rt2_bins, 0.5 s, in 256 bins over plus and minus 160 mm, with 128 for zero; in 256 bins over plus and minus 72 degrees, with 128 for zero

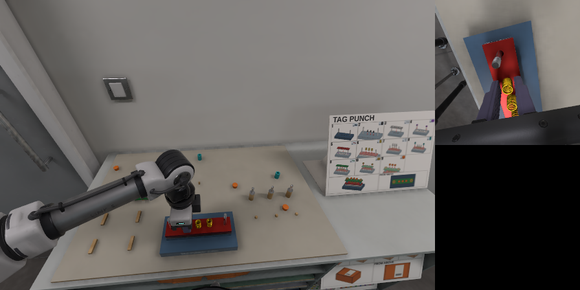R 521 58 963, 0 -1 -100, 100 0 0, 22. Base. Head -5 39. Camera 255 -7 1461, 78 -7 -63, -8 -100 0

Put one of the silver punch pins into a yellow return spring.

0 129 127 138 128 128 128 194 128 128 128 128 128
